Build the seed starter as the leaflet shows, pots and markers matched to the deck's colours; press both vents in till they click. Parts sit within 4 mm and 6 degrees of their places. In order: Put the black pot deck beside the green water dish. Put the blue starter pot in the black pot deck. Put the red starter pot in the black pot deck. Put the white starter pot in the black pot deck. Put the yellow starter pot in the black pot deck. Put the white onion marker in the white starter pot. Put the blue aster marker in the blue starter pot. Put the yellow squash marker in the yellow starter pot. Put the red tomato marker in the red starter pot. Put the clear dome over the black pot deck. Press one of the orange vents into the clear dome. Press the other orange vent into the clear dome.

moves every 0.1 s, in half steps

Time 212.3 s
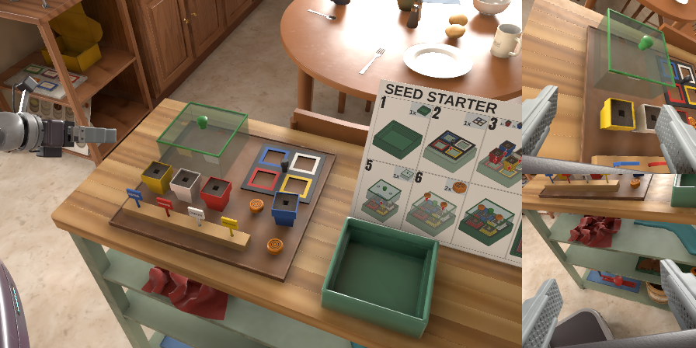C545 R479648276496550586600503503094e484550224 L410648431558557558581468451094e377549380

hold
B505497497
B515490491
B526483485
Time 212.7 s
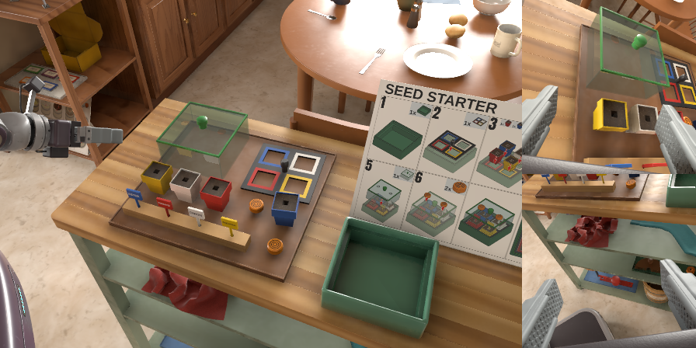C545 R482647274498550586600502501094e486550223 L415648431559557557580467450094e382549380

R511504498 B531481483
B526484486
L500498500 B513492492
hold
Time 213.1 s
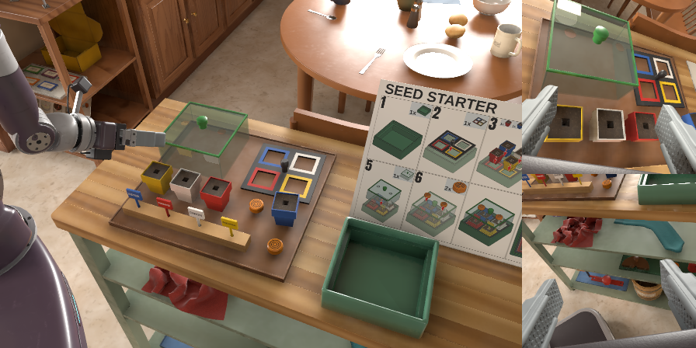C545 R496649269500550587600504498094e496550217 L435648428560558555579469447094e398549379

hold
hold
hold
hold
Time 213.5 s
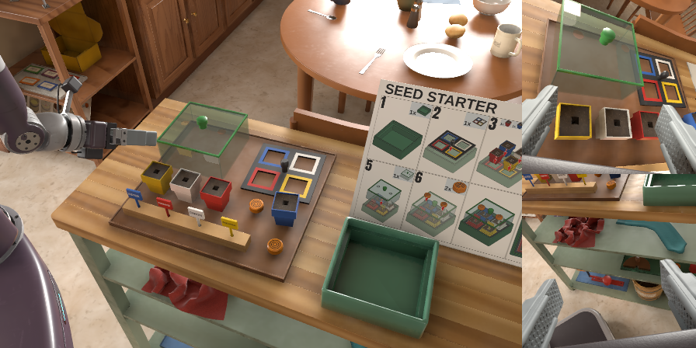C545 R493648270501550586600503498094e495550217 L431648428561557555578468447094e397549379

hold
hold
hold
L511500502501508503495
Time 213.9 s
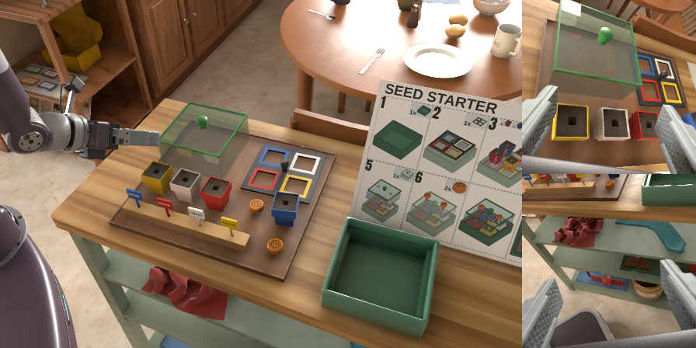C545 R493648270500550586600503498094e495550217 L432648428561558554578468446094e397549379

L532500505501516506485
L549502509502522508500
L560502509501528510490
L565502512503530511500
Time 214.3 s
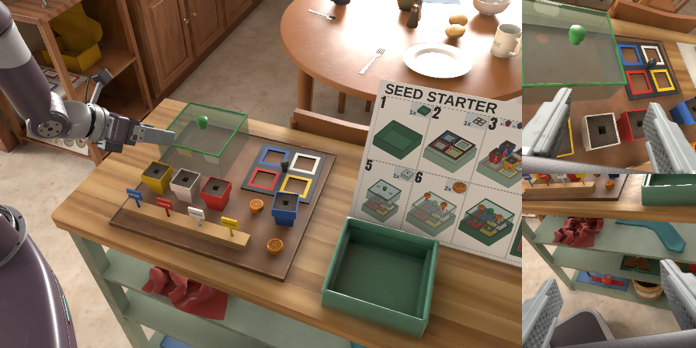C545 R493648270500550586600503498094e495550217 L444649430566561543569474432069e402549381

L565504512503532511490
L564506511503534511500
L564508511503534511491
L562510510503532511500
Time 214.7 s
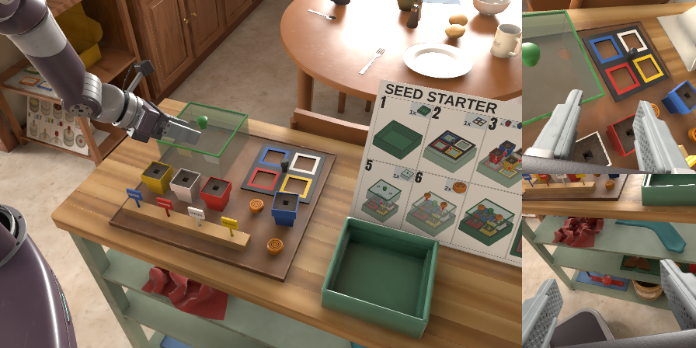C545 R493648270500550586600503498094e495550217 L459651433569567527551481416050e410550387

L562514510504532512500
L562518510505532510500
L566522510506532509500
L565526512508532510500
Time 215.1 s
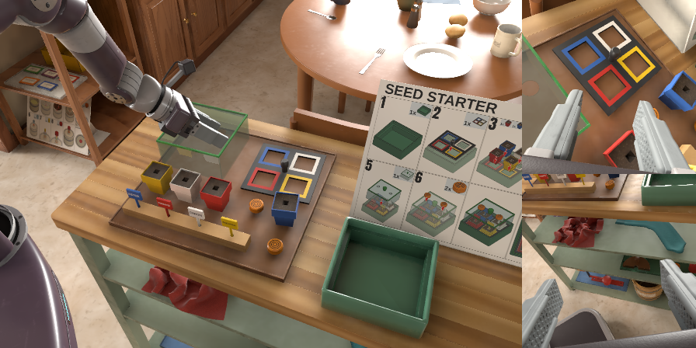C545 R493648270500550586600503498094e495550217 L471655435569571515534487407050e419555393

L565530512509532508500
L564534511509532508500
L561534512509532508500
L558534512509530508500
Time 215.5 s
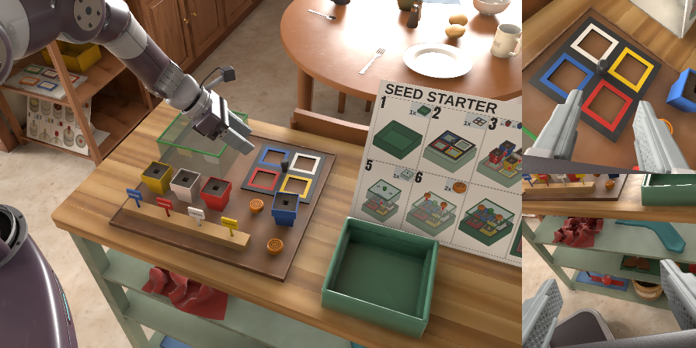C545 R493648270500550586600503498094e495550217 L488664439565576501507496400050e429564399

L555532510507528507500
L542526507506522506500
L527518505505516503500
L512506503503508502500
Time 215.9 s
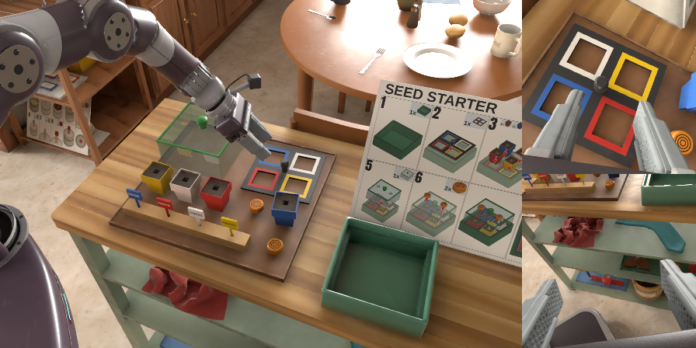C545 R493648270500550586600503498094e495550217 L497669440562579494491499400050e436574402

hold
L498498499
hold
L500502500
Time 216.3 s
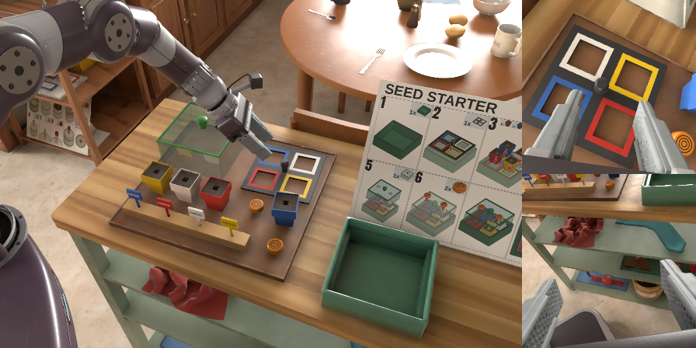C545 R493648270500550586600503498094e495550217 L497669440561579494491500400050e436574402

L512518500
L527534502
L535546505501500498500
L537550504
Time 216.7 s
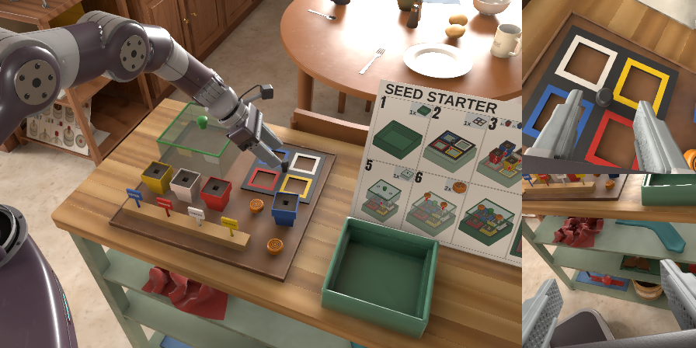C545 R493648270500550586600503498094e495550217 L503678441561579494491500400050e440582403

L527540502
L516532501
L512528500
L507524500
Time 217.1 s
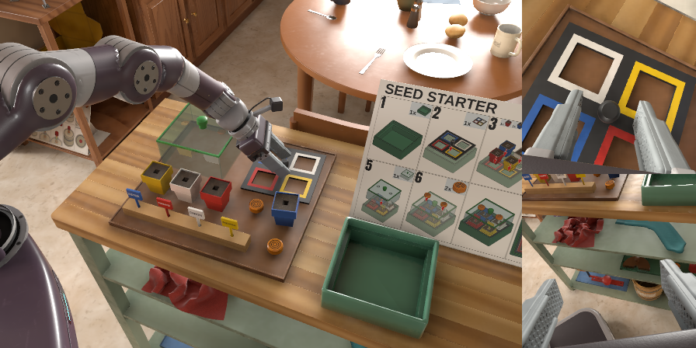C545 R493648270500550586600503498094e495550217 L507685442562579494491500400050e442592403

L503514499
hold
hold
L498498499500500500460
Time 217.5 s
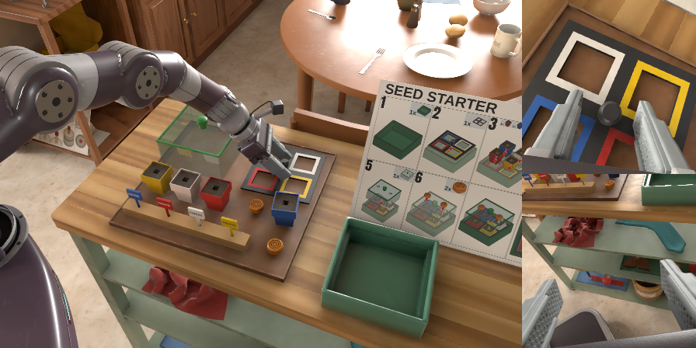C545 R493648270500550586600503498094e495550217 L508687441562578494491500400050e443595403

L498498499500500500460
L498498499500500500460
L498498499500500500487
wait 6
L497496498
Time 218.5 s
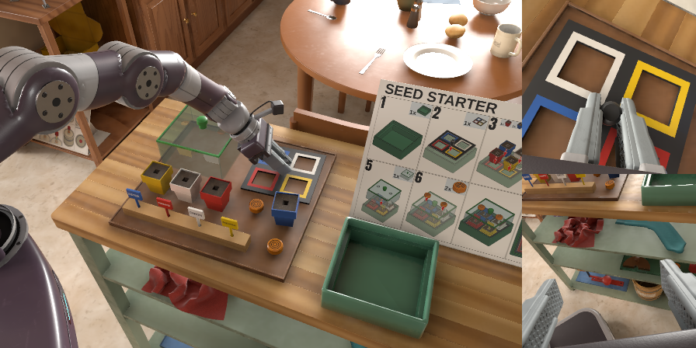C545 R493648270500550586600503498094e495550217 L508687441562578494491500400018e443595403

hold
hold
hold
L498472499
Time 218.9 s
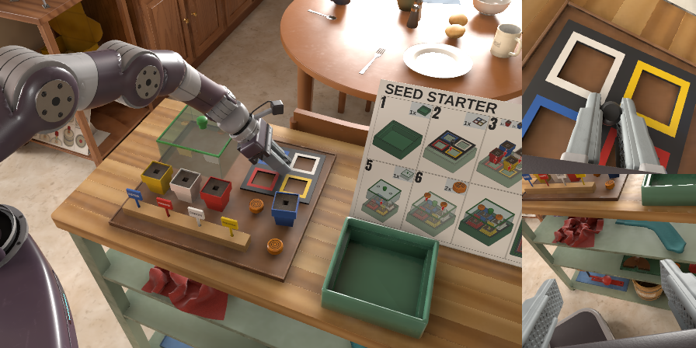C545 R493648270500550586600503498094e495550217 L507686441562579494491500400018e443594403

L499446497
L497426489
L495418478500500500500
L495424450
